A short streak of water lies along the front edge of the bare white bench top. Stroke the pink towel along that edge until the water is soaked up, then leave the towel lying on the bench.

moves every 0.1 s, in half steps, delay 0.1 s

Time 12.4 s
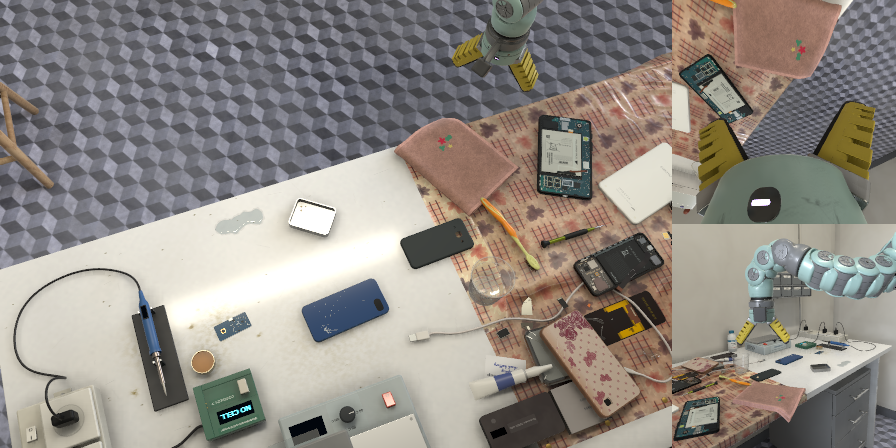C565 R567731432501600499409501543087e539686461

hold
R496510492500504500500
R488524480500512500500
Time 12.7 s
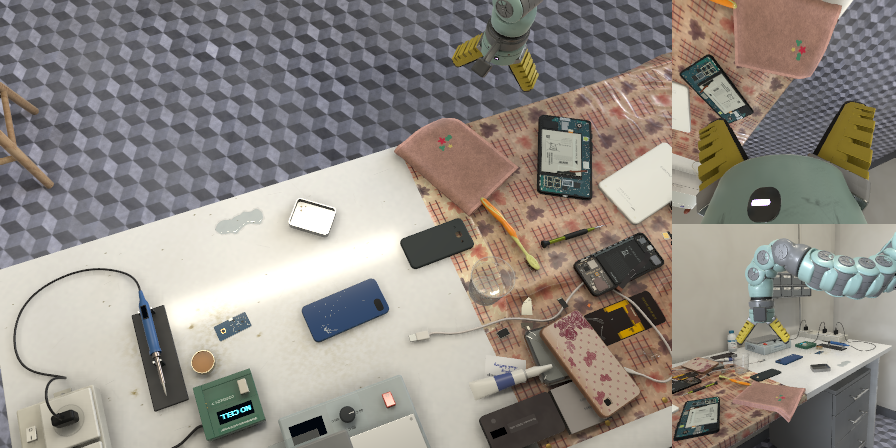C565 R567732431501600499410501543087e539686461

R478542464500524500500e490534474
R472556450502534500500
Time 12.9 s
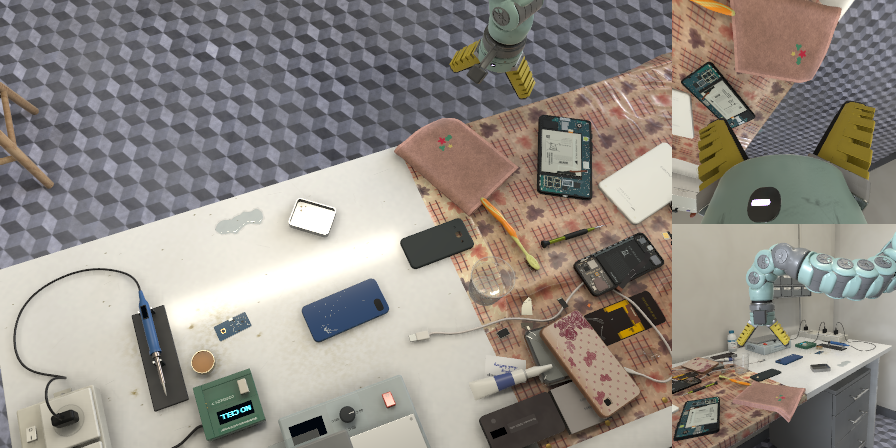C565 R565736428501600499413501550087e538689458

R472560444500534500500
R474552448500530500500
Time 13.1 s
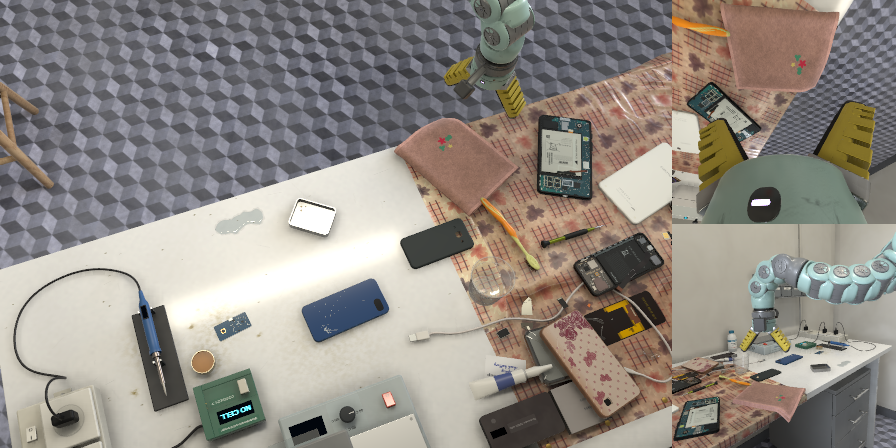C565 R562741424500600500419500558087e537691456

R480540462500524500500
R484530472500520500500
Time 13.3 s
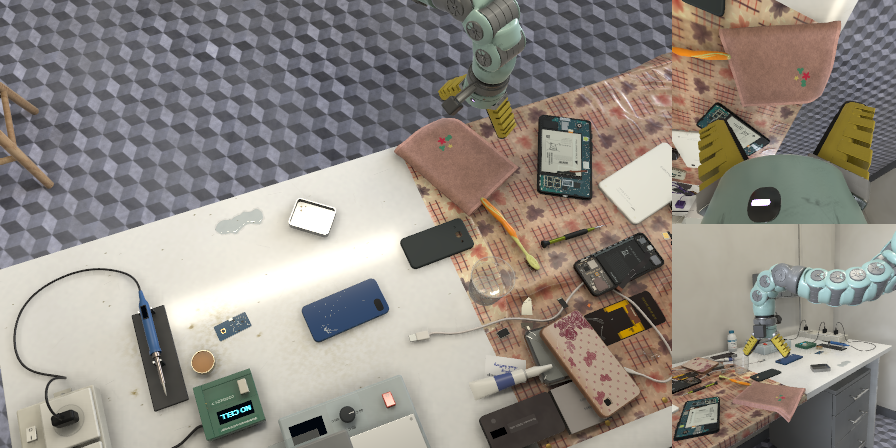C565 R559747418499600500426499567087e533695449

R492518480500512498500
hold
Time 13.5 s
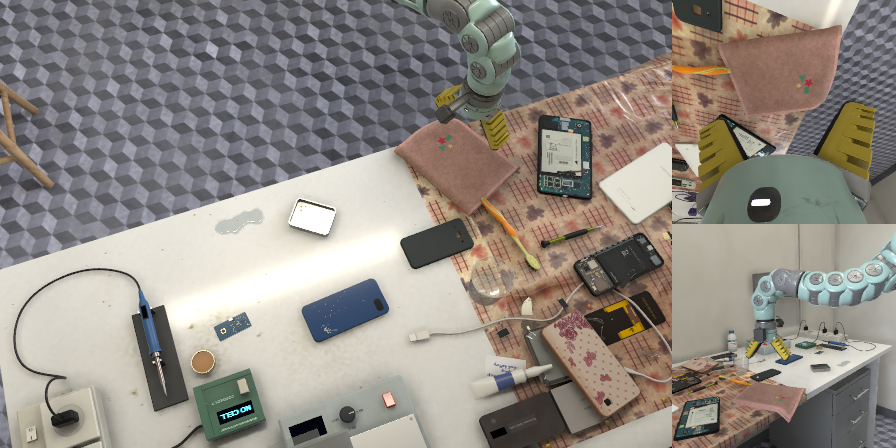C565 R558749416500600500429500571087e532696447

hold
hold
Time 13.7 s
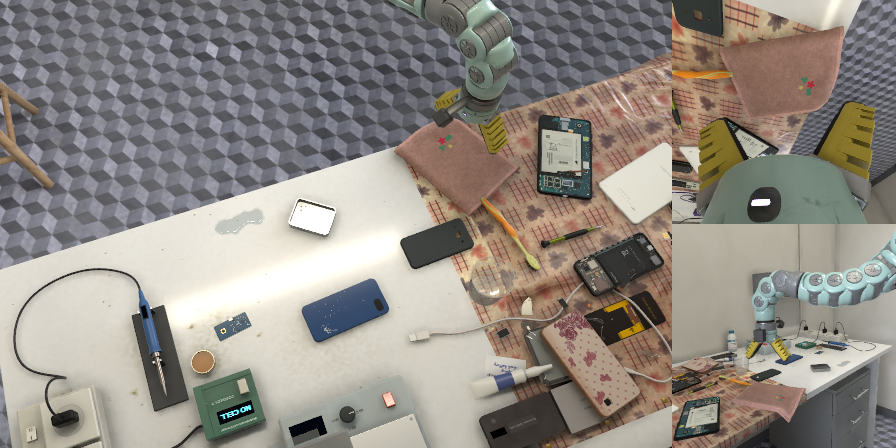C565 R558749415500600501430500571087e531696446

hold
R500504500
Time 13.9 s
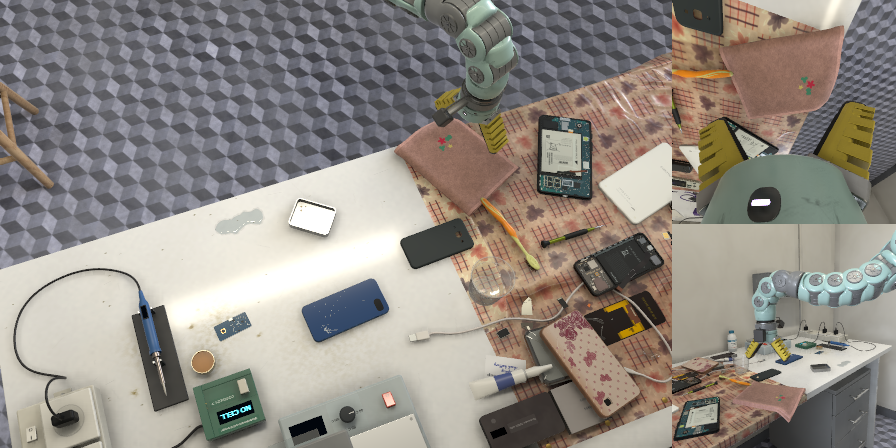C565 R558749415500600500430500571087e531696446

R500518500e498516502
R498534500e500534500
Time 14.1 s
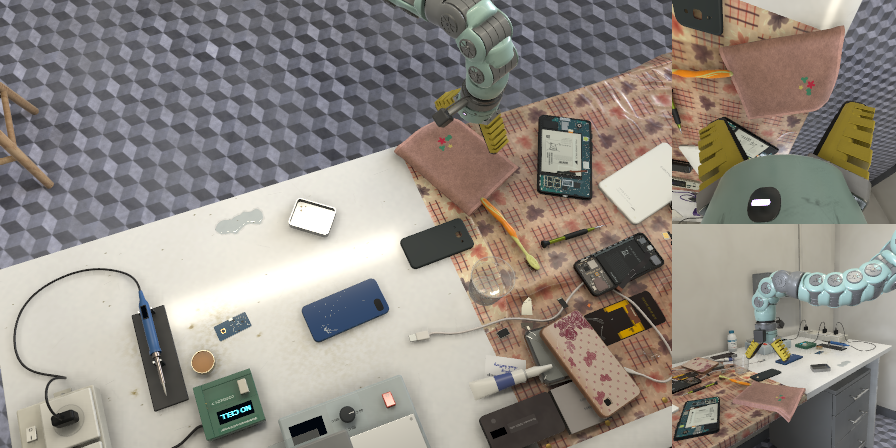C565 R558751415500600500430500571087e531697446

R498548502e498544500
R500554500e498550500
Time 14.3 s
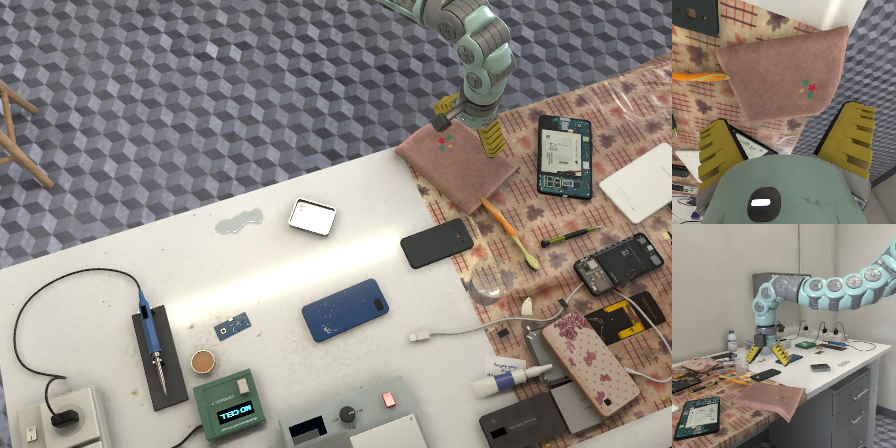C565 R558756415500600500430500571087e531702446

R500548500e500546500
R502538498e500540500
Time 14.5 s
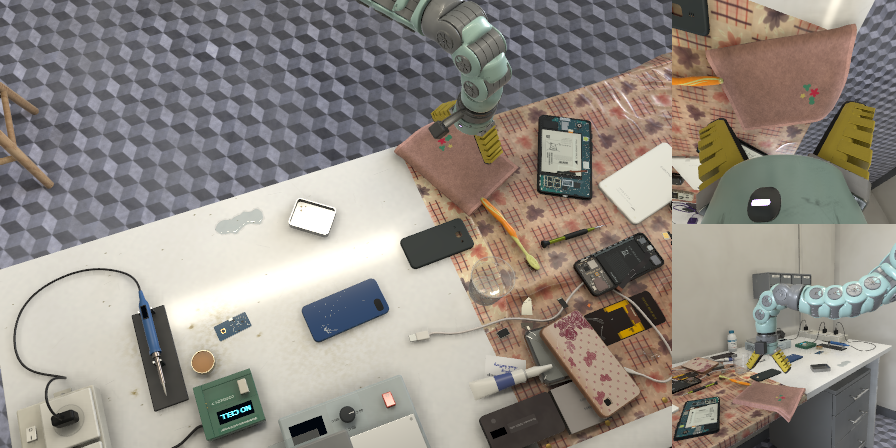C565 R558761415500600500430500571087e531707446

R502540500e500540500
R500544500e500544500
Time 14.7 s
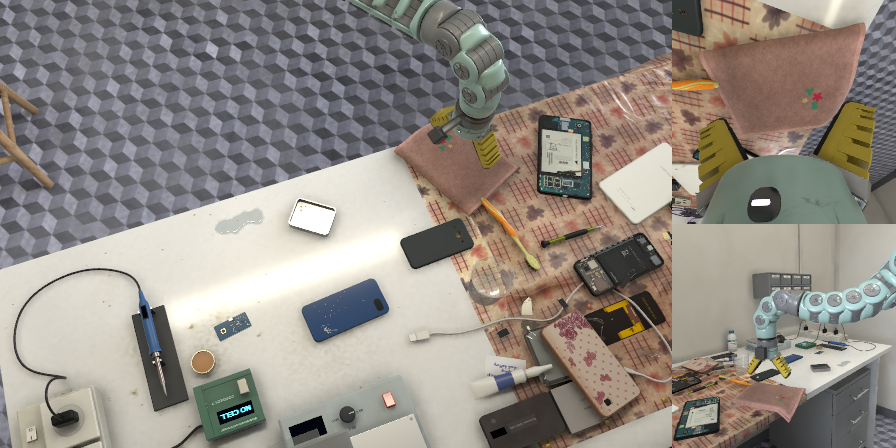C565 R558765415500600500430500571087e531711446

R500542500e500542500
R500538500e500540502
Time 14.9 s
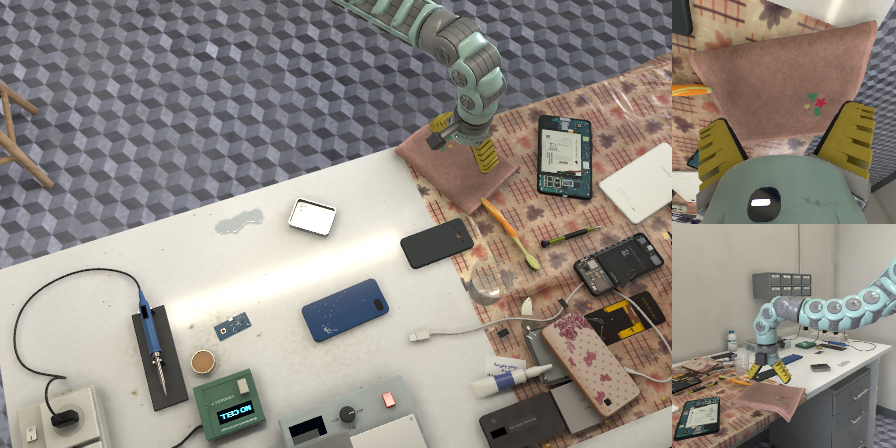C565 R558769415500600500430500571087e531714446

R502532500e502538502
R500518500e500524504
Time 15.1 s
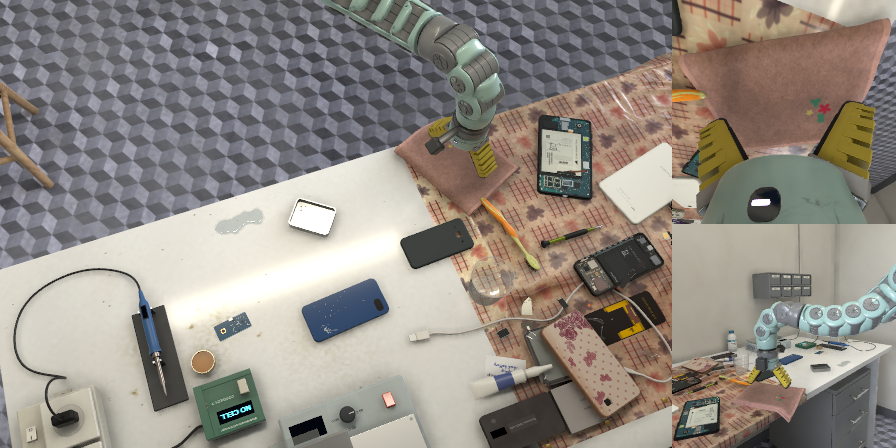C565 R558772415500600500430500571087e531718446

hold
hold
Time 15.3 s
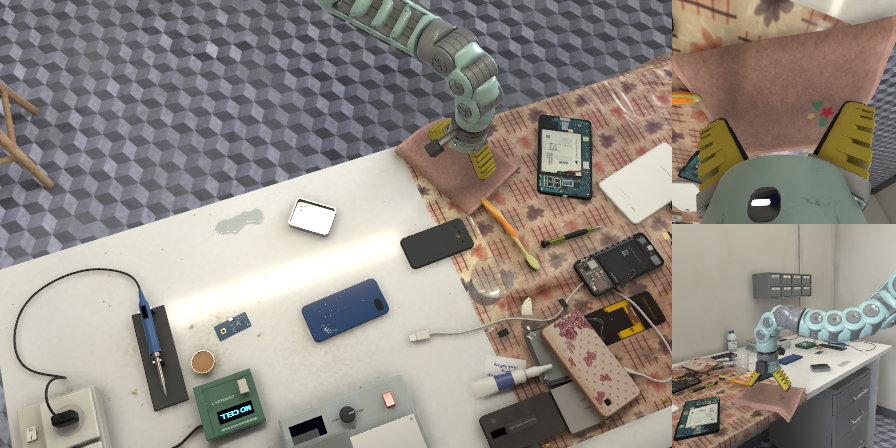C565 R558774415501600500430500571087e531721446

hold
hold
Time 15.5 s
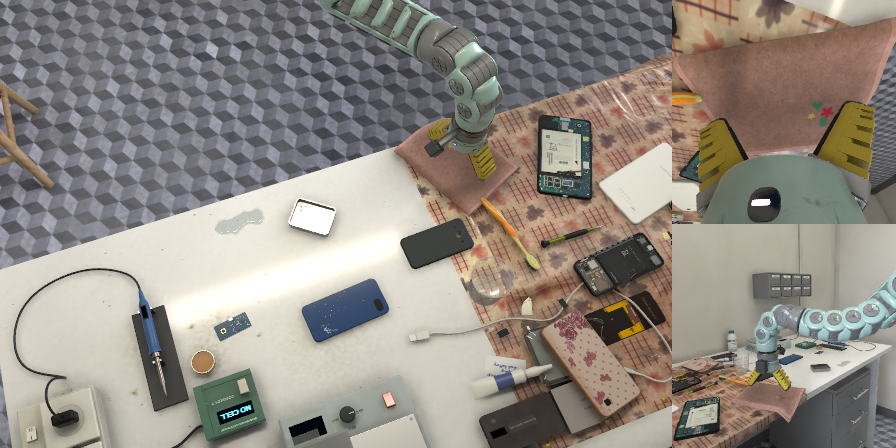C565 R558774415500600500430500571087e531721446

hold
hold
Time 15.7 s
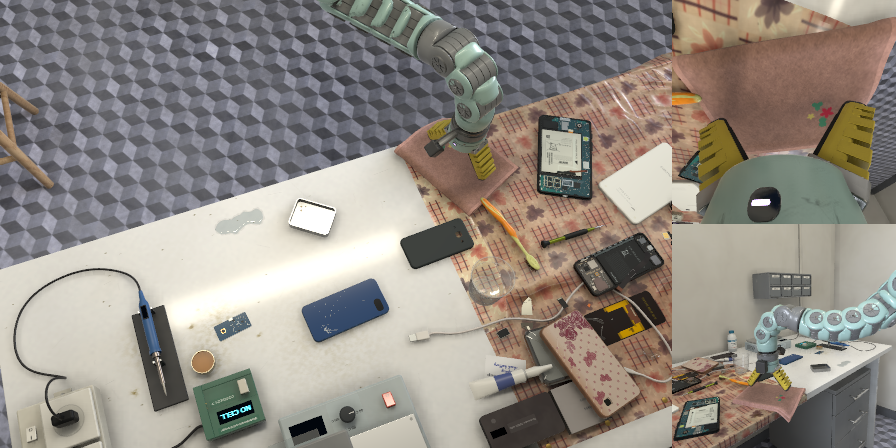C565 R558774415500600500430500571087e531721446

hold
hold
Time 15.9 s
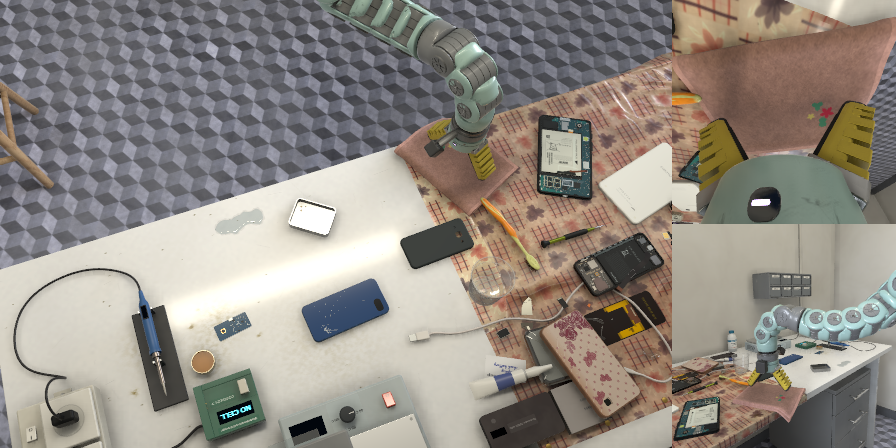C565 R558774415500600500430500571087e531721446

hold
hold
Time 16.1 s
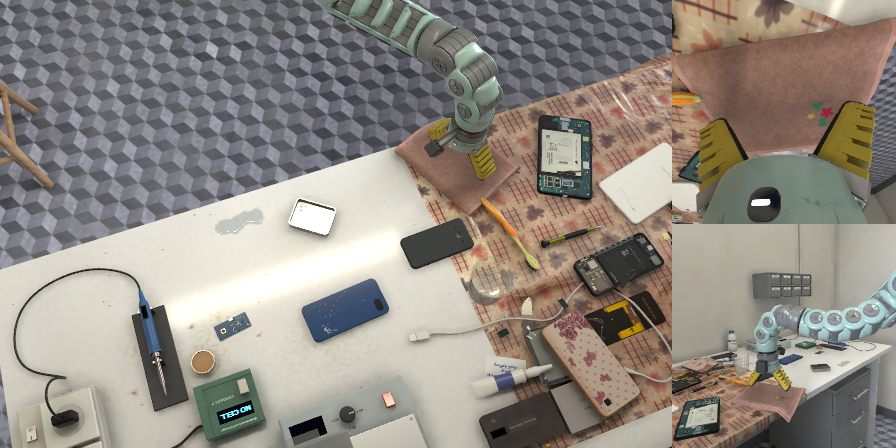C565 R558774415500600500430500571087e531721446

hold
R500504500
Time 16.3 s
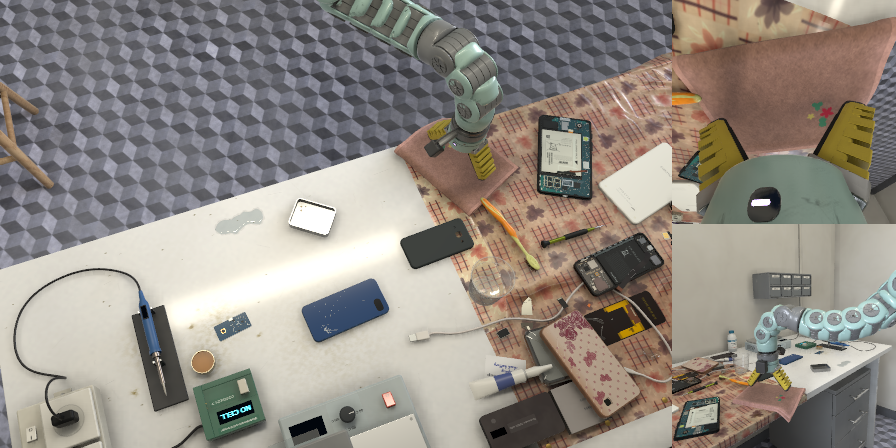C565 R558774415500600500430500571087e531721446

R500510500
R500512500
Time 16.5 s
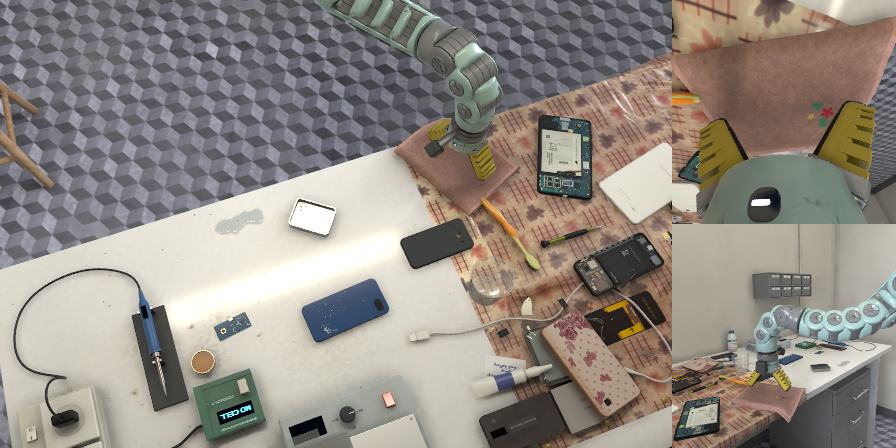C565 R558775415500600500430500571087e531721446

R500512500
R500512500
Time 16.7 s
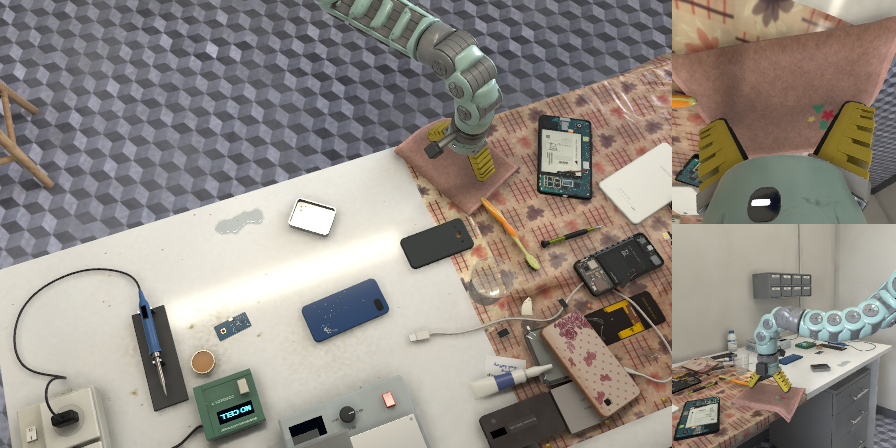C565 R558776416500600501430500571087e531722446

R500512498
R500512498
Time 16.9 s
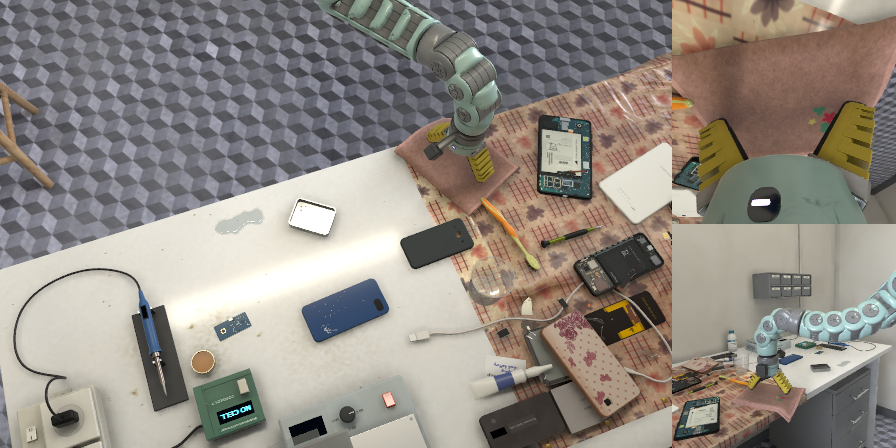C565 R558777416500600501430500571087e531722445

R500510500
R500512502
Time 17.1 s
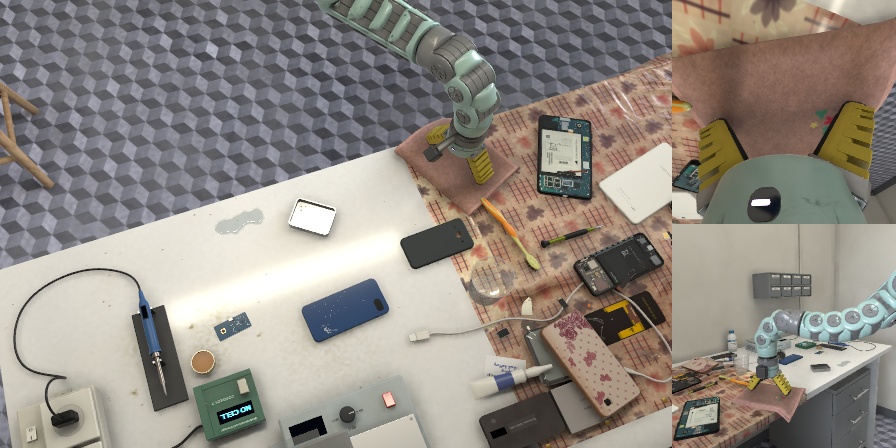C565 R558778415500600500430500571087e530722445

R500512502
R500512500
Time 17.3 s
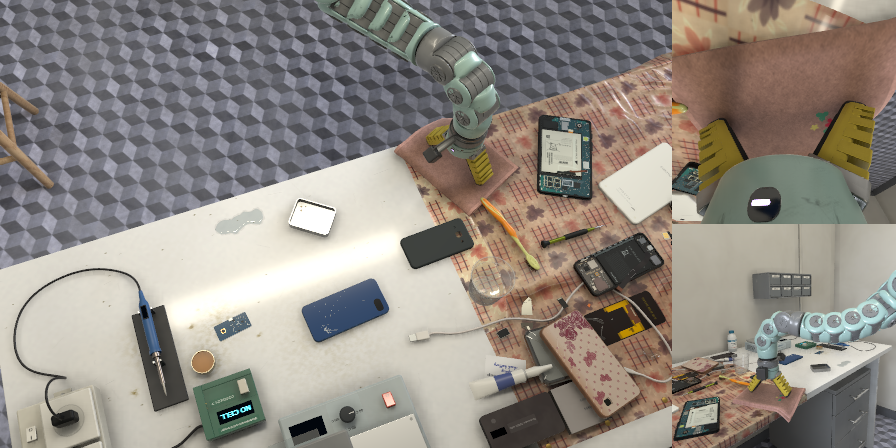C565 R558780415500600500430500571087e530723445

R500512500
R500514500
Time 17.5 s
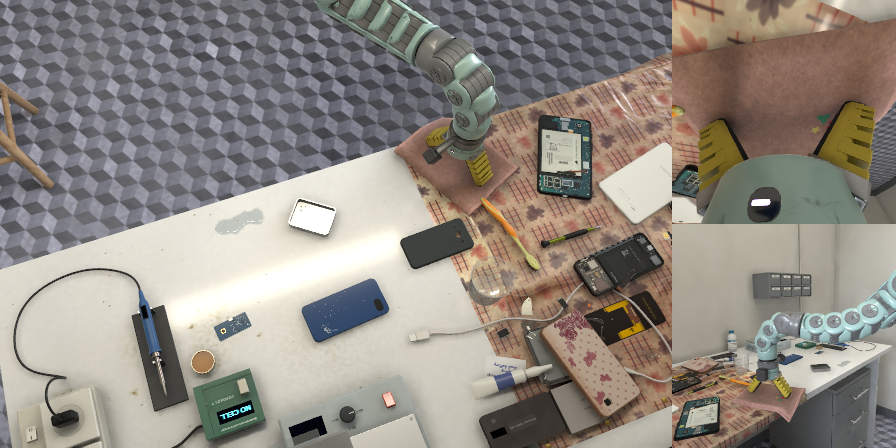C565 R558781415500600500430500571087e530724445

R500500500
hold
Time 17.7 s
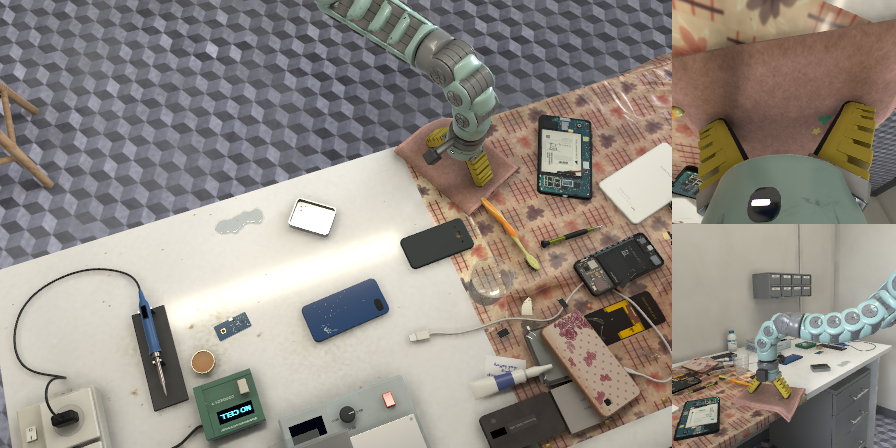C565 R558781415501600500430500571087e530724445

hold
hold
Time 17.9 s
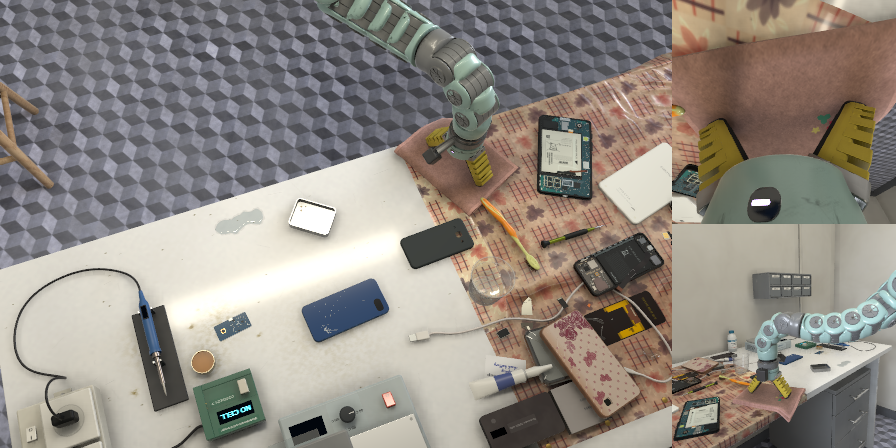C565 R558780415500600500430500571087e530724445

hold
hold
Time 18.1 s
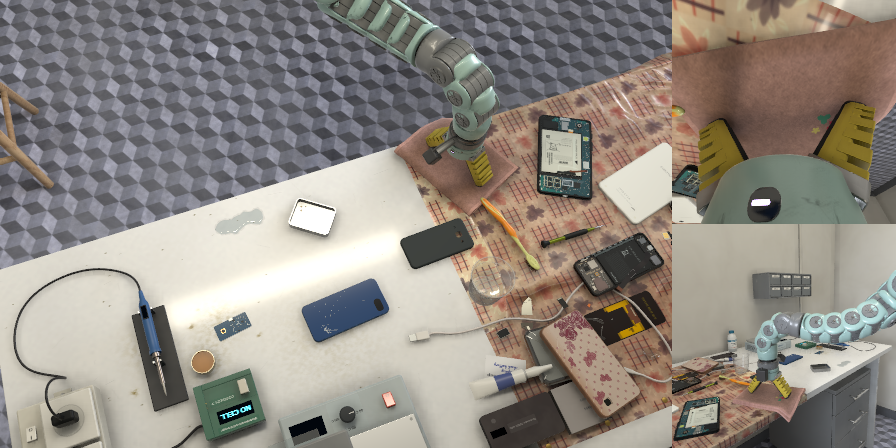C565 R558780415500600500430500571087e530723445

R500504500500500500490
R500504500500500500490
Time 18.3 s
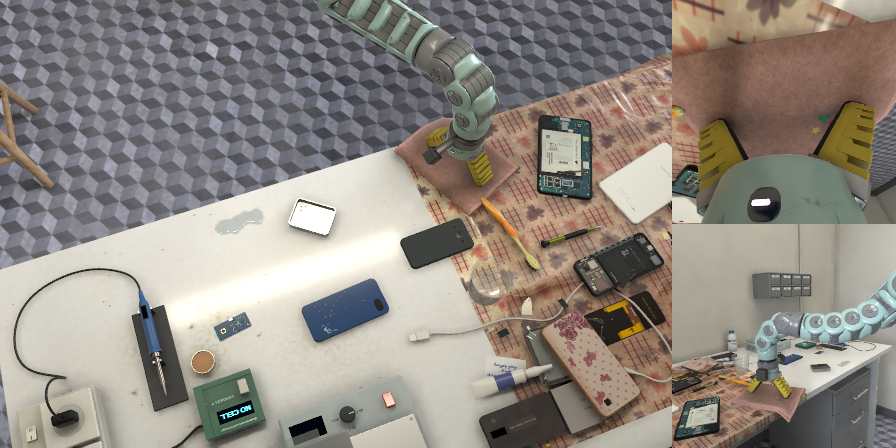C565 R558780415500600500430500571087e530724445

R500502500500500500490
hold
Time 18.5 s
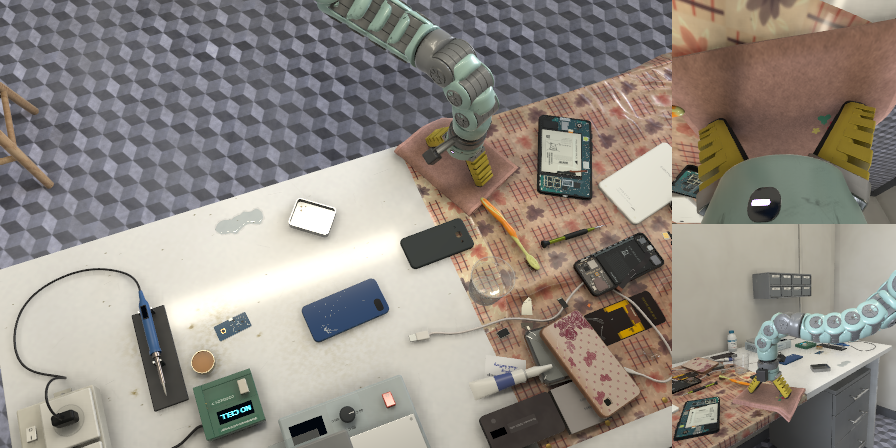C565 R558780415501600500430500571087e530724445

R500500502
R498498502500500502490
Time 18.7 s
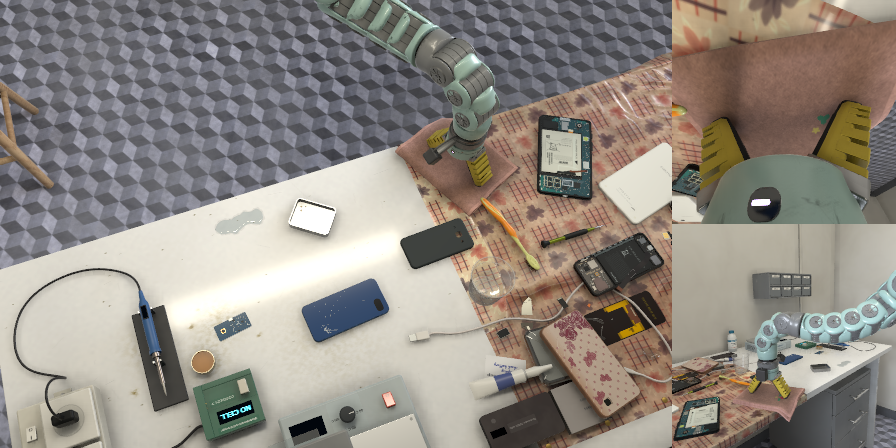C565 R559780415501600500430501571081e530723445

R498500504500500502490
R498500504502500502490
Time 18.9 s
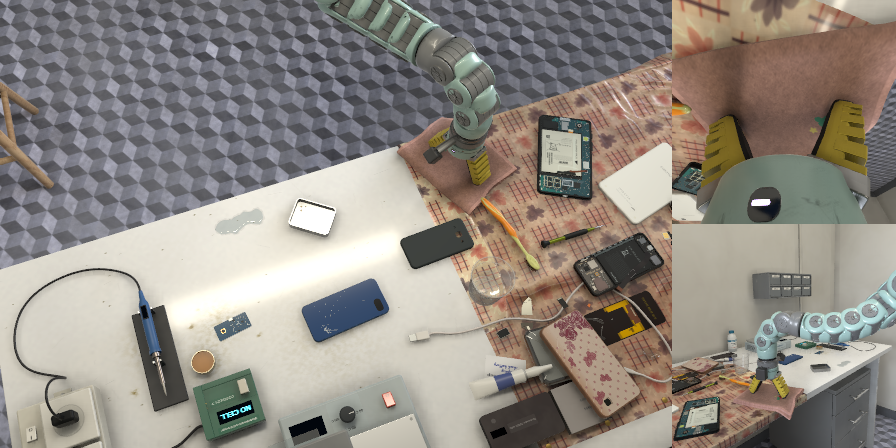C565 R558779415500600499430501571074e530723445

R498502504502500500490
R496502504502500500490
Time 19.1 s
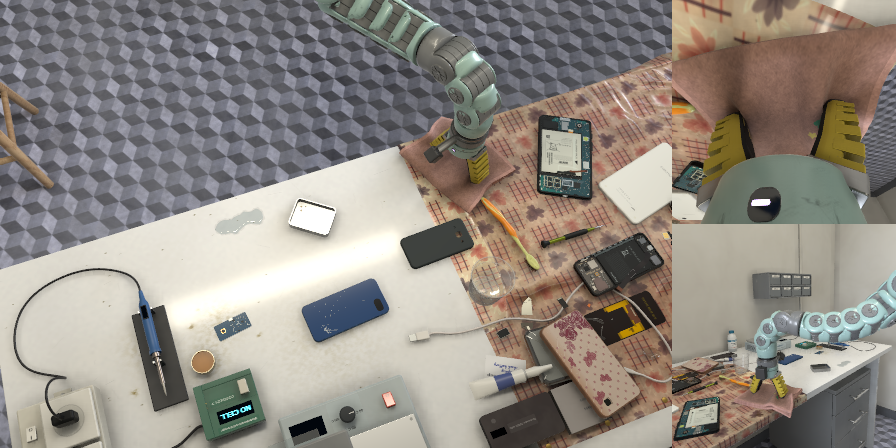C565 R559778415501600500430501571067e530723445

R496504504500500502490
R498504504500500502490
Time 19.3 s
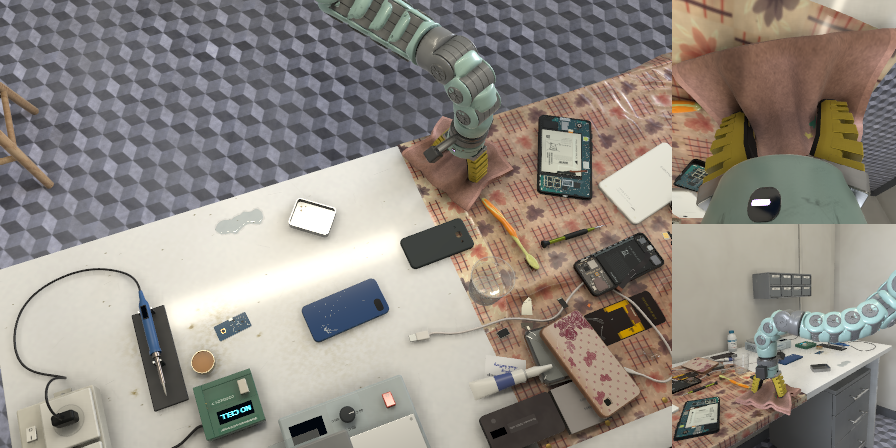C565 R558778415501600500430501571060e530723445

R498504504502500502490
R498504506502500500490
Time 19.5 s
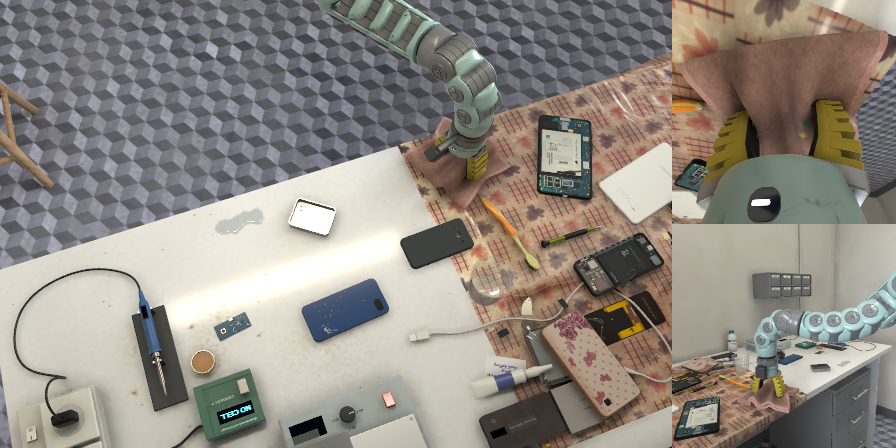C565 R559778415500600500430500571053e531722445

R498504504502500500490
R498504504500500500490
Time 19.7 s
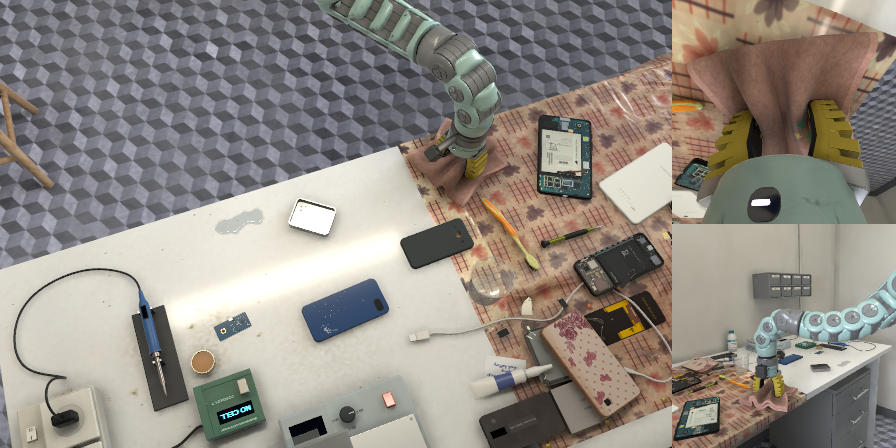C565 R558778415501600500430501571046e531722445

R498504504500500500490
R498504504502500502490
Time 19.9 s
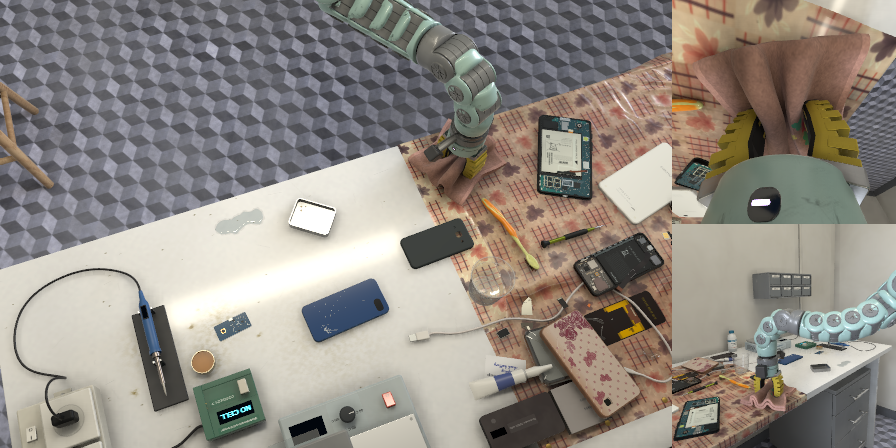C565 R558777415501600499430501571040e531722446

R498504502502500502490
R498504502500500500490
